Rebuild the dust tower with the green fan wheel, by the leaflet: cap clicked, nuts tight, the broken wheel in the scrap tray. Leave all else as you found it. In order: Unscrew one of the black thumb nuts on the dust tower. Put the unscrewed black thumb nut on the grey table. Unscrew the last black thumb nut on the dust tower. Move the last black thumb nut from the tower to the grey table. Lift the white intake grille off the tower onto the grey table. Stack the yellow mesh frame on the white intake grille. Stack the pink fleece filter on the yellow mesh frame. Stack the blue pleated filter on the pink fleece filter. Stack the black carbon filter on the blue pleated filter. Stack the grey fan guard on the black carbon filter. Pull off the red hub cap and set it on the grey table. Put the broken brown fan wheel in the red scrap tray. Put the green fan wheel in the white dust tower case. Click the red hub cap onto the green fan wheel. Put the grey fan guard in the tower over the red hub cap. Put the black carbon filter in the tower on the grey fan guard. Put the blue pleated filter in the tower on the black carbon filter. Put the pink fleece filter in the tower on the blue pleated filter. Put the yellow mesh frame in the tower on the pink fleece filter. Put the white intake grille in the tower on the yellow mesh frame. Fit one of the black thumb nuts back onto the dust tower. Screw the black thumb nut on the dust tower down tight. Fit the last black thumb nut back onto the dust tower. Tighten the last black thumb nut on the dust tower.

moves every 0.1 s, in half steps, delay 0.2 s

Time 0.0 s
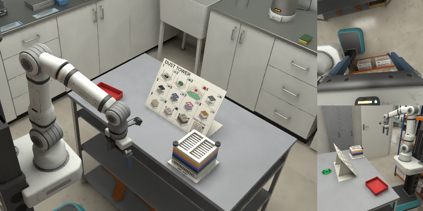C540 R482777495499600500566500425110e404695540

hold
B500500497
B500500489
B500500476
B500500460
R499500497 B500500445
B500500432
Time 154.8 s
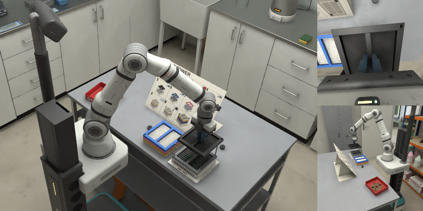C540 R573813562500600500574500433011e495704563

R506508501
hold
hold
R498498499
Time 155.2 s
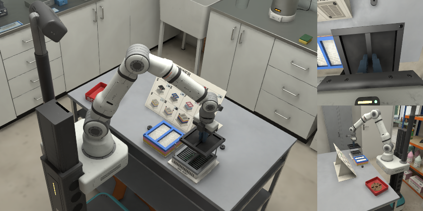C540 R574815562499600500574500433011e496705563

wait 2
R504494500
R509490501
R512496503
R512506503
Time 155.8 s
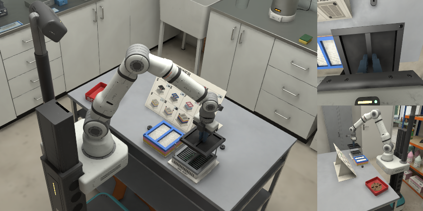C540 R575813562499600500574500433011e497705563

R511508502
hold
hold
hold
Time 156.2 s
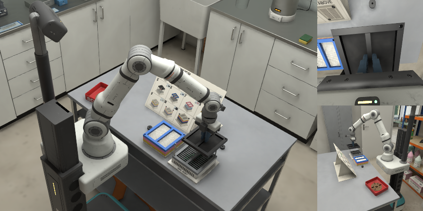C540 R577815562499600500574500433011e499706563

R503492499
R507488500
R513496501
R515508502
R511508502
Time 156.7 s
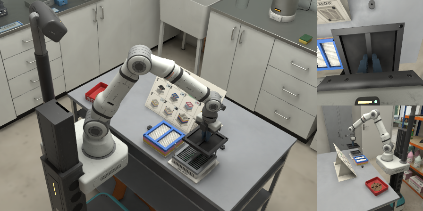C540 R578814562499600500574500433011e499707563

hold
hold
hold
R506494501
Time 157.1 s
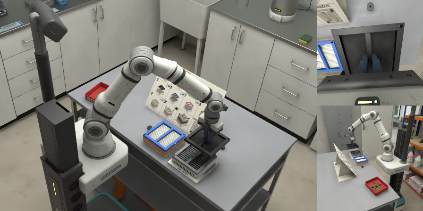C540 R580815563499600500574500433011e501707563

R510488503
R511496504
R510506503
R506508501
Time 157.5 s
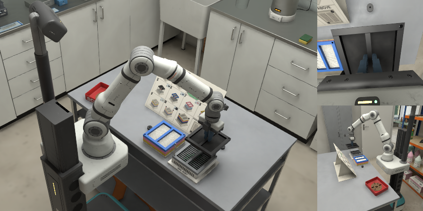C540 R581813563499600500574500433011e501708564

hold
hold
R501492503
R501490505
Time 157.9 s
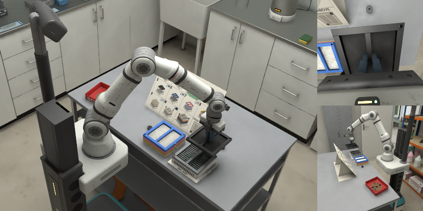C540 R582815563499600500574500433011e502708564

R504496509
R506506510
R506508506
hold
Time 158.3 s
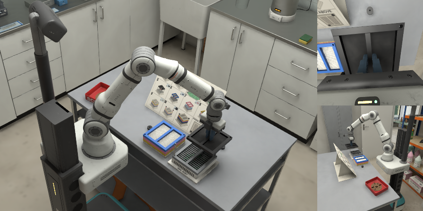C540 R583814565499600500574500433011e503709564

hold
hold
R502492501
R505488503
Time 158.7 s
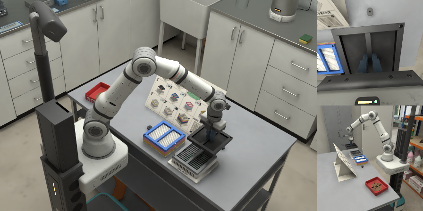C540 R583815565499600500574500433011e503709564

R509496505
R510508506
hold
R502502501
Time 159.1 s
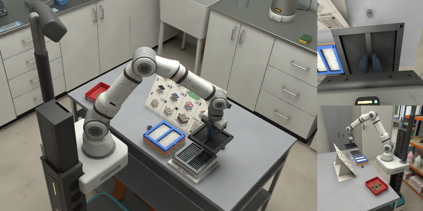C540 R585815566499600500574500433011e504709565

hold
hold
R490498497
R477494491
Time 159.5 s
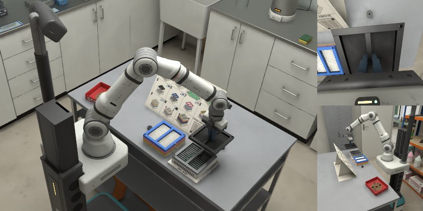C540 R585815566499600500574500433011e505710565

R459486483
R442482476
R433490473
R436500475499500502500
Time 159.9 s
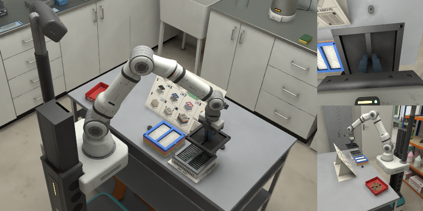C540 R576812562500600500574500433011e498706563

R457510482
R479516492
R494512499
hold
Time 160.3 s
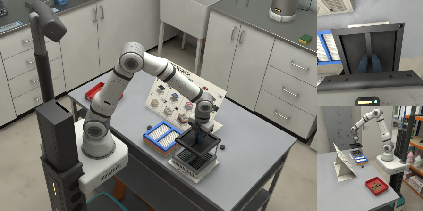C540 R568814559499600500574501433011e491703562

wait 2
R500500500
R500504500
R500508500
R500510500
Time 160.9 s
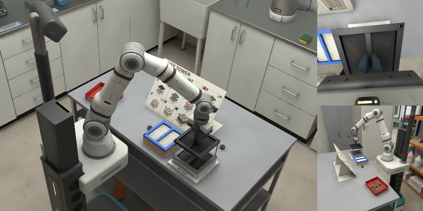C540 R568815559499600500574501433011e492703562

R500508500
R500508500
R500508500
R500510500
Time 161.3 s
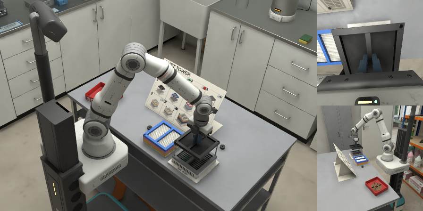C540 R568817559499600500574501433011e493703562

R500510500
R500508500
R500508500
R500508500
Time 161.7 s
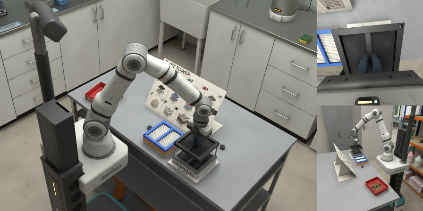C540 R568819559499600500574501433011e494704562

R500508500
R500504500500500500500
hold
hold
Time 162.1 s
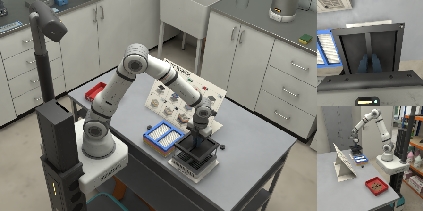C540 R568821559499600500574500433011e495704562

hold
R500510500
R500522500
R500538500
R500550500
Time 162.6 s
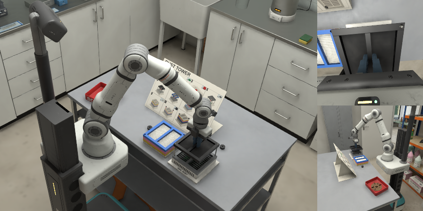C540 R568823559499600500574500433011e496705562

R500556500
R500554500
R500542500
R498530499500500500515
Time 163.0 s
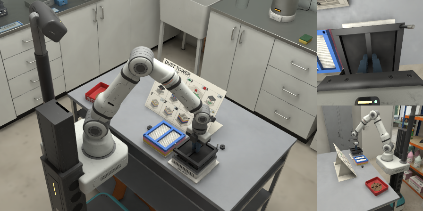C540 R568834559499600500574500433011e503709562

R498514499
R500504500
hold
R500498500
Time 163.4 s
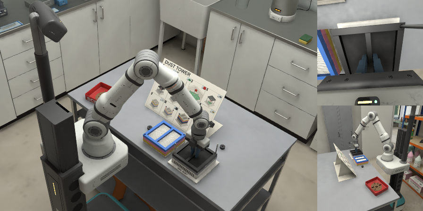C540 R568838559499600500574501433026e506710562

R500486500
R496474502
R485470514
R469474530
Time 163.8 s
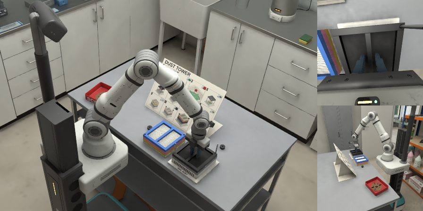C540 R567835559499600500574500433026e504709562

R449482549
R432492562
R425500570
R425504570
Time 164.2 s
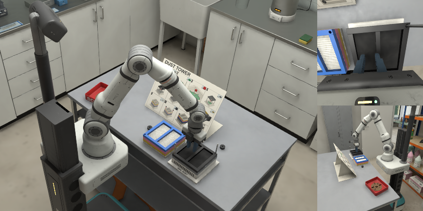C540 R560832567499600499574500433026e495704566

R425506570
R425506570
R430506566
R437508556
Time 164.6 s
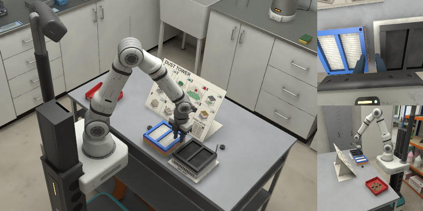C540 R544833581500600499574500433026e485701571

R454506540
R472504525
R489502512
R495500504
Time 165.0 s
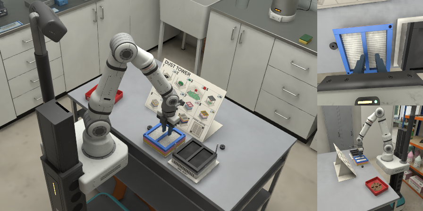C540 R532834592500600499574500433026e481699574

hold
hold
R500514500
R501528498
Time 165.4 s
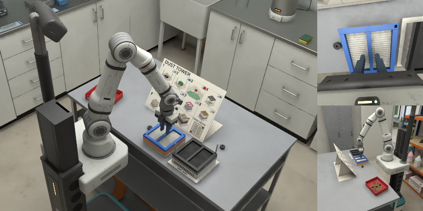C540 R531834593499600499574500433026e480699574

R501534498
R500530500
R500518500
R500508500
